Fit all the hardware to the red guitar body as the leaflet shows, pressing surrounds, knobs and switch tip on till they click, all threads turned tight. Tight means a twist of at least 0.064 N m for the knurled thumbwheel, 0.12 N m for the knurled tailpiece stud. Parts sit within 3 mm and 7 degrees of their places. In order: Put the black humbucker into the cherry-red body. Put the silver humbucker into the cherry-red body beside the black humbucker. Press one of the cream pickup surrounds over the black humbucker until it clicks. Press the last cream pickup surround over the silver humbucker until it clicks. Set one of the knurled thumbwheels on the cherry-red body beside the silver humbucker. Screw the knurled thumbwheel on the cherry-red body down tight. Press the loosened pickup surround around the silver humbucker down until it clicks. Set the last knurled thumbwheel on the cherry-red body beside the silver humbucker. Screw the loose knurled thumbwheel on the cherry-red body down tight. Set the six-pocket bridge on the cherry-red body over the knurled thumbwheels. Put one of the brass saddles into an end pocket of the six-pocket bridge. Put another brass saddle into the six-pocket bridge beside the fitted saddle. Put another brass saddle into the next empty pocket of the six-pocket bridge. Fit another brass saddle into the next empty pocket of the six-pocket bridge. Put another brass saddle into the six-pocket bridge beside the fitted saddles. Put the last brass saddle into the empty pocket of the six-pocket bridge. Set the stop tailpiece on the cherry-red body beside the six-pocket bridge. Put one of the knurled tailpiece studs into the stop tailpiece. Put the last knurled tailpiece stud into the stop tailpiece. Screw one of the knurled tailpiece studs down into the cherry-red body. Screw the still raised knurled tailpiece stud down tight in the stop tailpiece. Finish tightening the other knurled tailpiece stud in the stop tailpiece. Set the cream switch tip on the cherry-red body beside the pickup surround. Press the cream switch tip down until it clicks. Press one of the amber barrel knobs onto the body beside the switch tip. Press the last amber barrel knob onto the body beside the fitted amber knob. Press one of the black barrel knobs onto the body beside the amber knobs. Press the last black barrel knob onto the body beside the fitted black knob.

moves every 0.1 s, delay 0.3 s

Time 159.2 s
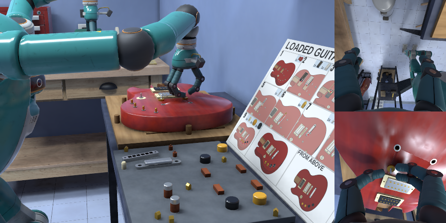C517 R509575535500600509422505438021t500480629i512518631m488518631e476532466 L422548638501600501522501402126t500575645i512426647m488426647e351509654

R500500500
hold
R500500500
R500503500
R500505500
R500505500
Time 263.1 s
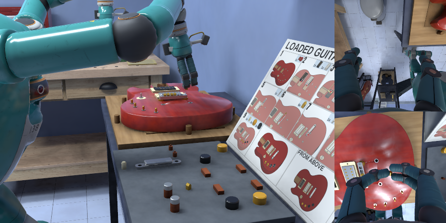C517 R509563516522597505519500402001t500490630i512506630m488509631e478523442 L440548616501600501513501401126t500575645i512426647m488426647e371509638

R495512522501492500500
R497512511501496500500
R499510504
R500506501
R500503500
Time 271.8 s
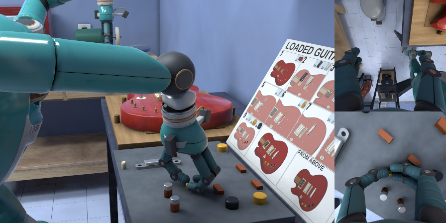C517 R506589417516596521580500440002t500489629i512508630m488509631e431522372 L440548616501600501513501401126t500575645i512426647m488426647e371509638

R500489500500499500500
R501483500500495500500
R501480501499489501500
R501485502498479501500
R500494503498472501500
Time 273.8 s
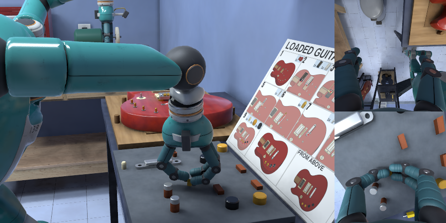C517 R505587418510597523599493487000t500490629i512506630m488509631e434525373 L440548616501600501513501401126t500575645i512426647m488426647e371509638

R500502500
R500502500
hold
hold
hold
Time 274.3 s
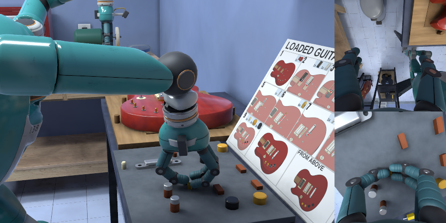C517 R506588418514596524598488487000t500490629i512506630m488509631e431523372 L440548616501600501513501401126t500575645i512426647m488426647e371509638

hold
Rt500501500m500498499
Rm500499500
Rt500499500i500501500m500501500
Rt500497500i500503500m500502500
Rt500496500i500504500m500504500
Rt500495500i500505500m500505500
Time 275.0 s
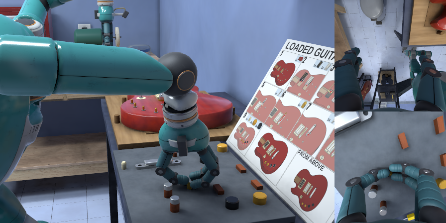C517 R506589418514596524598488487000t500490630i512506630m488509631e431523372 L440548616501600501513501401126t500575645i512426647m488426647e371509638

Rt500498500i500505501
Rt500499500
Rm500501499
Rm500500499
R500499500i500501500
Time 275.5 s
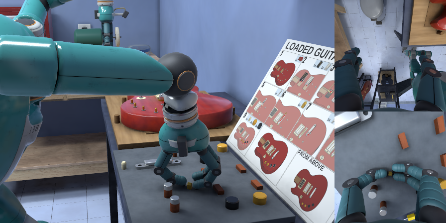C517 R506589418514596524598488487011t500485630i512512630m488514631e431523372 L440548616501600501513501401126t500575645i512426647m488426647e371509638

R500492500
R500484500500502500500
R501481499500513501500
R501482499500524501500
R500487499500532502500
R500492499501537502500
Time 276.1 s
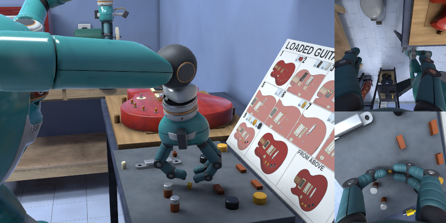C517 R506584418515596523598489483012t500485630i512514631m488514631e431522372 L440548616501600501513501401126t500575645i512426647m488426647e371509638

R501496499502539502500
R501498499502540501500
R501500499502540501500
R501501499502539501500e504499502
R501502499503539501500
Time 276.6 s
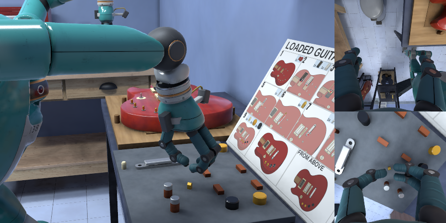C517 R506579417523596513569493427012t500485630i512514631m488514631e429520372 L440548616501600501513501401126t500575645i512426647m488426647e371509638

R501502500503539500500
R501505500502536500500
R501507500501531499500
R500509500501522499500
R499510499501513500500
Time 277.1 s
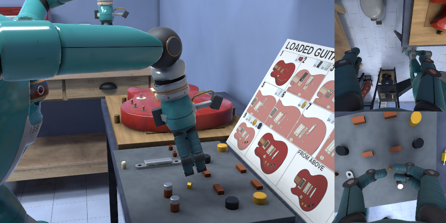C517 R507580417526597499503498400012t500485630i512514631m488514631e431520373 L440548616501600501513501401126t500575645i512426647m488426647e371510638

R500508499
R500505500
R500503500
hold
hold
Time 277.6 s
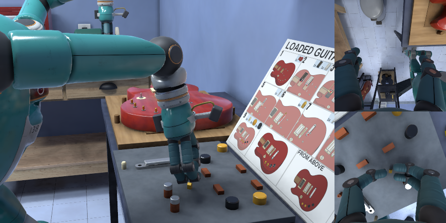C517 R507585416525596493474500403012t500485630i512514631m488514631e434523374 L440548616501600501513501401126t500575645i512426647m488426647e371510638

hold
R500504500
R500508500
R500508500
R500505500
R500503500
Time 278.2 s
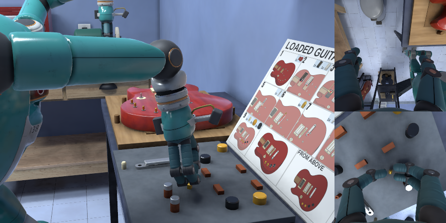C517 R507586416525597493474500403012t500485630i512514631m488514631e434523374 L440548616501600501513501401126t500575645i512426647m488426647e371510638

R500502500
hold
R500501500
hold
hold
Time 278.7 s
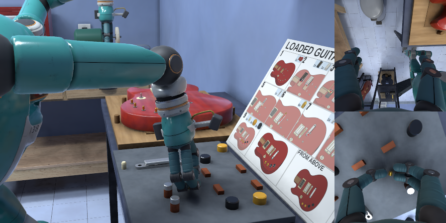C517 R507588416525596493475500403012t500485630i512514631m488514631e435524374 L440548616501600501513501401126t500575645i512426647m488426647e371510638

Rt500504500i500496500m500496500
Rt500505500i500495500m500495500
Rt500505500i500495500m500495500
Rt500504500i500495500m500495500
Rt500504500i500495500m500495500
Rt500500499i500500499m500499499
Ri500501499
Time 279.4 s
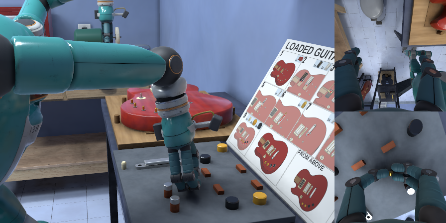C517 R507589416525597493475500403003t500489630i512510631m488510631e435524374 L440548616501600501513501401126t500575645i512426647m488426647e371510638

Rm500499498
Rt500502499i500499500m500498499
hold
hold
R500494500
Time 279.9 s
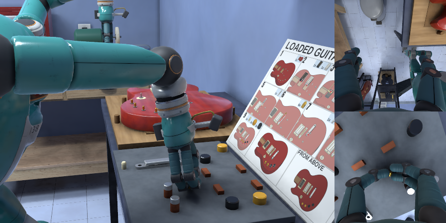C517 R507589416525596493475500403002t500489630i512508630m488509630e435524374 L440548616501600501513501401126t500575645i512426647m488426647e371510638

R500487501m500497499
R500480503
R500476506
R501477515500498500500
R501481525500497500500
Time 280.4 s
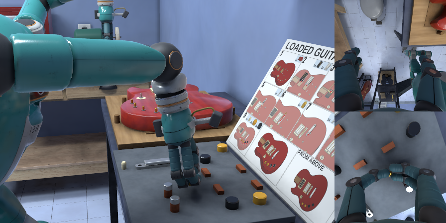C517 R507586416525597493475500403001t500490630i512506630m488509631e434524374 L440548616501600501513501401126t500575645i512426647m488426647e371510638

R501485535500495500500
R501486544500494500500e528506517
R501487550500493501500e532505521
R501488552500492501500
R501488552500491501500
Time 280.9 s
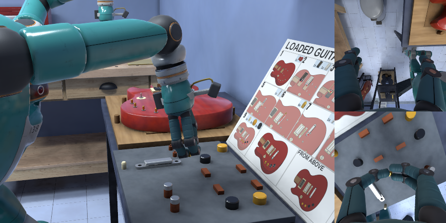C517 R507575427526596495479500402001t500490630i512506630m488509631e440524377 L440548616501600501513501401126t500575645i512426647m488426647e371510638

R501489552500491501500
R501489553500490500500
R501490552501490500500
R500491552501490500500
R501493553500490501500
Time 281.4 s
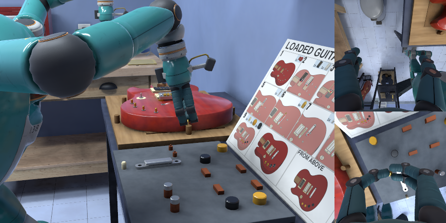C517 R507568455525597498494500400001t500490630i512506630m488509631e458528392 L440548616501600501513501401126t500575645i512426647m488426647e371509638

R501494553500490501500
R501496553500490500500
R500497553500490500500
R500498553500491500500
R501500553500491500500
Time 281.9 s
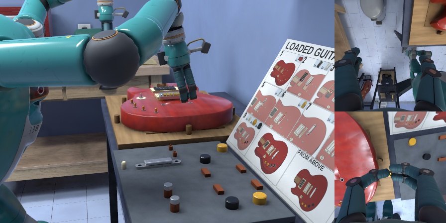C517 R507564483523597503513500401001t500490630i512506630m488509631e472528414 L440548616501600501513501401126t500575645i512426647m488426647e371509638

R501501553500491500500
R501503552500492500500
R501504550501492500500
R500508544501493500500
R500509536500495500500
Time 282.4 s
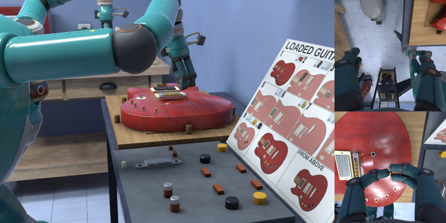C517 R507563513522597507530500405001t500490630i512506630m488509631e479528440 L440548616501600501513501401126t500575645i512426647m488426647e371509638

R500511523
R500512513501499499500
R500510505501499500500
R500506501
R500503500
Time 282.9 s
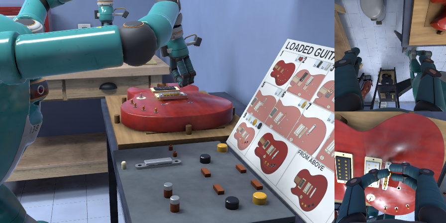C517 R507567534520598509540500408001t500490630i512506630m488509631e478528460 L440549616501600501513501401126t500575645i512426647m488426647e371509638

hold
hold
R501502498500498500500
R501504498500496500500
R501504499
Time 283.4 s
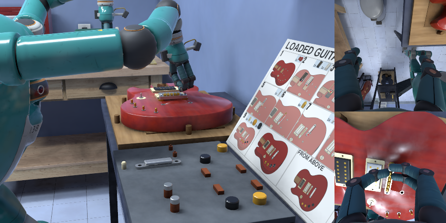C517 R507570536520597510541501409001t500490630i512506630m488509631e478530460 L440548616501600501513501401126t500575645i512426647m488426647e371509638

R501504500
R500503500
hold
hold
hold
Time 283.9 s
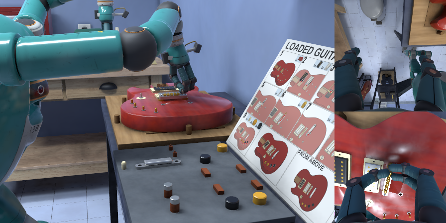C517 R508572535520597510544501410001t500490630i512506630m488509631e478531459 L440548616501600501513501401126t500575645i512426647m488426647e371509638

R500502500
R501503500
R501503500
R500503500
hold
hold
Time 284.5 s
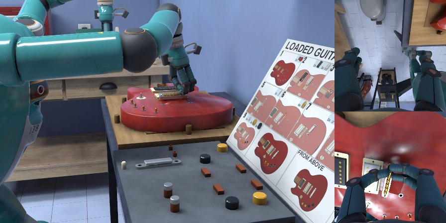C517 R508573535520597510544501410001t500490630i512506630m488509631e478531459 L440548616501600501513501401126t500575645i512426647m488426647e371509638

Rm500498499
Rt500501500m500499500
Rt500499500i500501500m500501500
Rt500498500i500503500m500502500
Rt500496500i500504500m500504500
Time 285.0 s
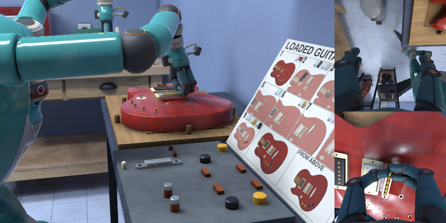C517 R508574535520597510544501410001t500490630i512506630m488509631e478532459 L440548616501600501513501401126t500575645i512426647m488426647e371509638

Rt500495500i500505500m500505500
Rt500497500i500505500
hold
R500499500i500502501
R500494500
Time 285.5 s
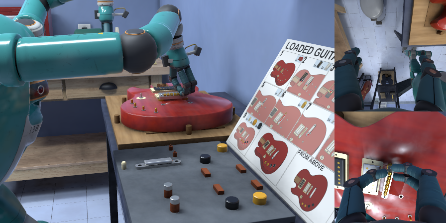C517 R508574535520597510544500410009t500485630i512511630m488513631e478532459 L440548616501600501513501401126t500575645i512426647m488426647e371509638

R500489500
R500483500t500500499
R500479500
R500479500
R500483500
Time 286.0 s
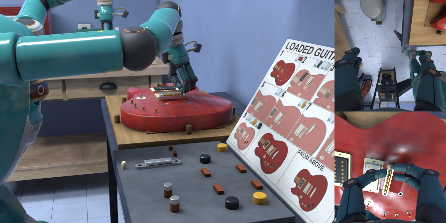C517 R508571535520597510544501410012t500485630i512514631m488514631e478530459 L440548616501600501513501401126t500575645i512426647m488426647e371509638

R500491500
hold
hold
R500500500
Rt500500501i500501500
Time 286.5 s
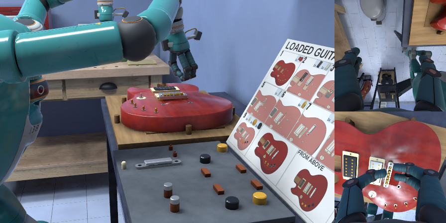C517 R508562535520597510544501410012t500485629i512514631m488514631e477525460 L440548616501600501513501401126t500575645i512426647m488426647e371509638

Rt500493507i500507506m500507506
Rt500476516i500525516m500525516
Rt500456517i500541517m500540517
Rt500451508i500546509m500546509
Rt500465500i500532501m500532501
Rt500482497i500521497m500521497
Ri500510498
hold
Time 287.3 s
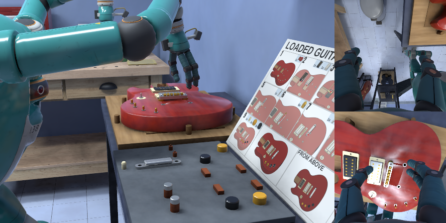C517 R508562535520597510544501410093t500443649i512553649m488553649e477525460 L440548616501600501513501401126t500575645i512426647m488426647e371509638

hold
R500495498t500504500i500496500m500496500
R499491495t500512500i500488500m500488500
R497491487499500500500t500512500i500489500m500488500
R496494479499501501500t500510499i500490499m500489499
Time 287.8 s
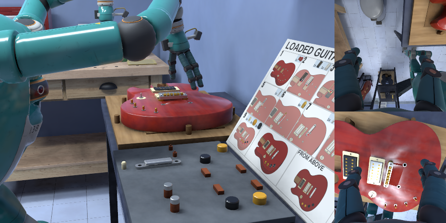C517 R508562535520597510544501410126t500425646i512574647m488574647e477525460 L440548616501600501513501401126t500575645i512426647m488426647e371509638

R496495475499502502500t500507500i500490500m500489500
R495496474t500505500i500489500m500488500
R495497474499501502500t500505500i500488500m500488500e500494474
R495498473499502502500t500506500i500489500m500488500e499490474
R495498473499502502500t500507500i500489500m500488500e498492474
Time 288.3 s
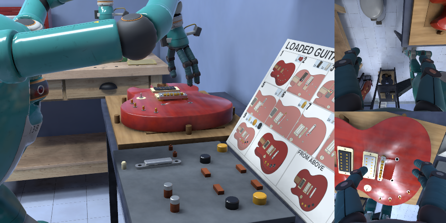C517 R506558527519598509543500410100t500440646i512558647m488557647e478524453 L440548616501600501513501401126t500575645i512426647m488426647e371509638

R495498473499502502500t500508500i500488500m500488500
R495498474499502502500t500509500i500488500m500488500
R495500474499502502500t500509500i500488500m500488500
R495499473499502503500t500509500i500488500m500488500e495495475
R495499473t500510500i500488500m500493500e493490474
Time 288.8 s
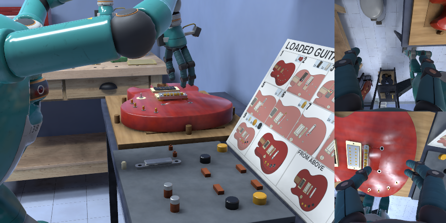C517 R503557512516598507540500408073t500450646i512540647m488538647e478521439 L440548616501600501513501401126t500575645i512426647m488426647e371509638

R495499473499502502500t500512500i500494500m500495500e493493476
R495500474499502502500t500512500i500495500m500496500e493497477
R495502474499502503500t500513500
R495502473499502503500t500504499i500495499m500495499
R495503473499502502500t500513496i500489497m500489497
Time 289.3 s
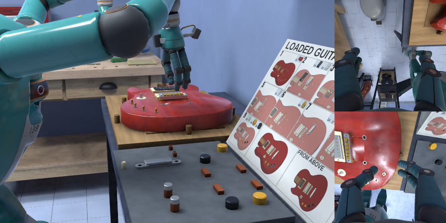C517 R501557497513599505537500407042t500465646i512524647m488524647e475518425 L440548616501600501513501401126t500575645i512426647m488426647e371510638

R495503473499502502500t500505499i500497499m500497499
R495504474499502502500t500511497i500494498m500494498
R495505474500502502500t500497502i500506502m500506502
R495506474500502503500
R495506474499502503500
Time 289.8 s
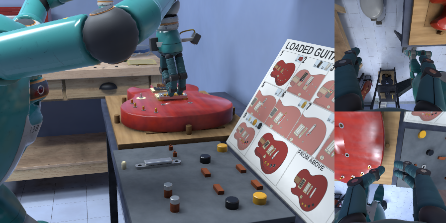C517 R498558483509600503534500406017t500481644i512515645m488515645e471519413 L440548616501600501513501401126t500575645i512426647m488426647e371509638

R495506474499502502500i500502500
R495507474499502502500m500501500
R495507474
R495507474499501502500
R495508474499502502500
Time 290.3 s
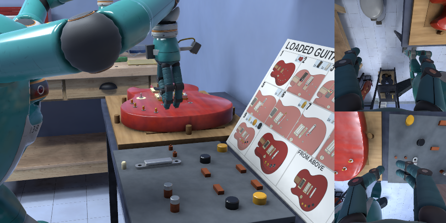C517 R495561469505600502530500405025t500478646i512521647m488521647e464521401 L440548616501600501513501401126t500575645i512426647m488426647e371509638

R495509475500502502500
R495510475
R495511476500501501500
R495514477499502501500
R496516480
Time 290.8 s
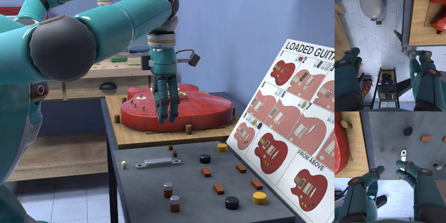C517 R492566454502600501527500404026t500478646i512521647m488521647e456522390 L440548616501600501513501401126t500575645i512426647m488426647e371509638

R497517486500500501500
R499516492500500501500e494501495
R500512496e497499498
R500507499
hold
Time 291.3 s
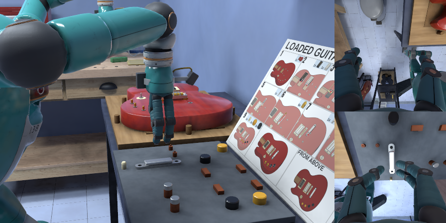C517 R490573443501600500525500403026t500478646i512521647m488521647e448522383 L440548616501600501513501401126t500575645i512426647m488426647e371509638

R500500500
hold
R500500500
R500501500
R500509500
R499516500
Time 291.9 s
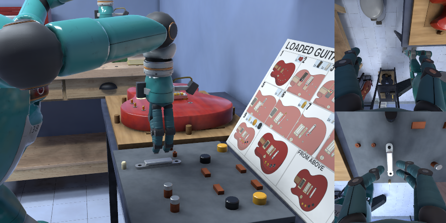C517 R490577442500600500525500403026t500478646i512521647m488521647e447522382 L440548616501600501513501401126t500575645i512426647m488426647e371510638

R499518500
R500516500
R500512500
R500507500
R500504500
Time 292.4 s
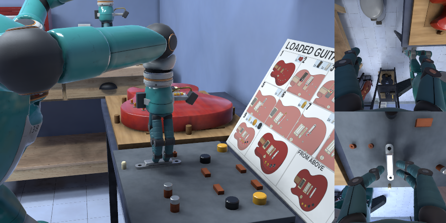C517 R490583442500600500525500403026t500478646i512521647m488521647e447524382 L440548616501600501513501401126t500575645i512426647m488426647e371510638

R500503500
hold
hold
Rt500505500i500496500m500495500
Ri500495500
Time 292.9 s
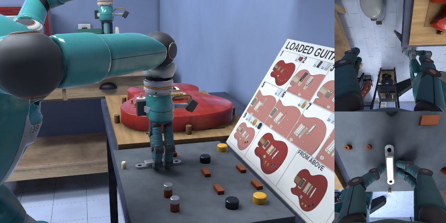C517 R490586442500600500525500403026t500478646i512521647m488521647e447526382 L440548616501600501513501401126t500575645i512426647m488426647e371510638

Rt500506500i500495500m500495500
Rt500506500i500495500m500494500
Rt500503500i500495500m500494500
Rt500503499i500498499m500498499
Rt500507497i500496498m500496498
Rt500511495i500493497m500493497
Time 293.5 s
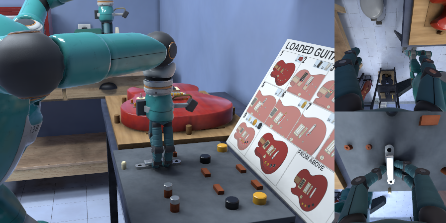C517 R490586442500600500525500403015t500483646i512516647m488516647e447526382 L440548616501600501513501401126t500575645i512426647m488426647e371510638

Rt500512495i500492497m500492497
Ri500491497m500491496
hold
Rm500491497
hold
R500499500
R500495500
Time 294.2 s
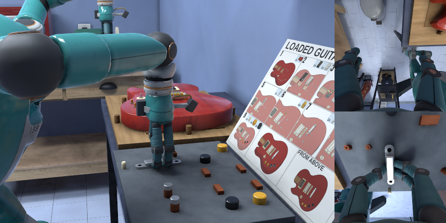C517 R490586442500600500525500403013t500485645i512515646m488515646e447526382 L440548616501600501513501401126t500575645i512426647m488426647e371510638

R500488500
R500479501
R501473504
R502473511
R503476519
R505480530500501500500
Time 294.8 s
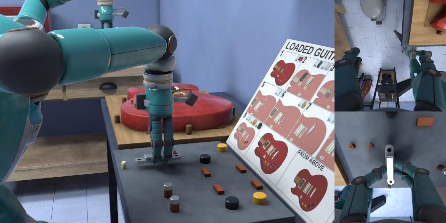C517 R490582442500600500525500403013t500485645i512515646m488515647e447524382 L440548616501600501513501401126t500575645i512426647m488426647e371510638

R507483538e529499527
R507483544e531496533
R507482546500501500500
R508483548
R508484549500501500500
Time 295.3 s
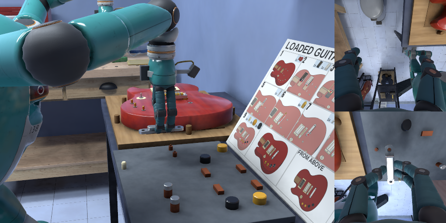C517 R492569455500600500524500403013t500485645i512515646m488515647e457523391 L440548616501600501513501401126t500575645i512426647m488426647e371509638

R508488549
R508491550500501499500e518488546
R508495550500501499500e513483545
R508498550500501499500e511489546
R508502550e510498548
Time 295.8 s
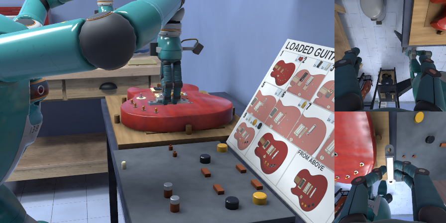C517 R496561481499600500523500403013t500485645i512515646m488515647e471521414 L440548616501600501513501401126t500575645i512426647m488426647e371510638

R508504549500501500500e507500548
R507505544
R506507538501501499500
R505513528
R503518518
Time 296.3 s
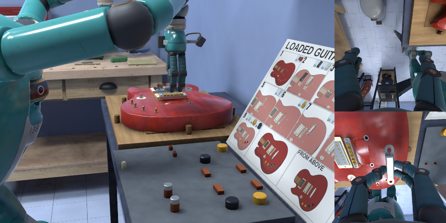C517 R500561508499600500521500402013t500485645i512515646m488515647e477516440 L440549616501600501513501401126t500575645i512426647m488426647e371510638

R502519508
R500516503
R500511500
R500506500
R500502500
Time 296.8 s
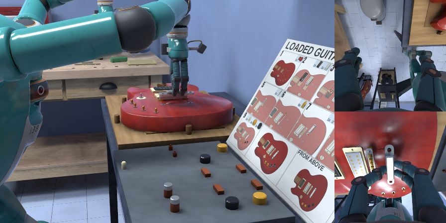C517 R502568522500600500520500402013t500485645i512515646m488515647e478520453 L440549616501600501513501401126t500575645i512426647m488426647e371510638

hold
hold
R499502500
R499503500500499500500
R500503500
R500502500
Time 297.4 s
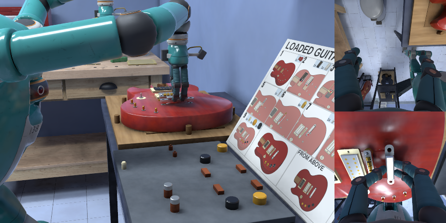C517 R502571522500600500520500402013t500485645i512515646m488515647e478522453 L440548616501600501513501401126t500575645i512426647m488426647e371510638

hold
R500501500
hold
hold
hold
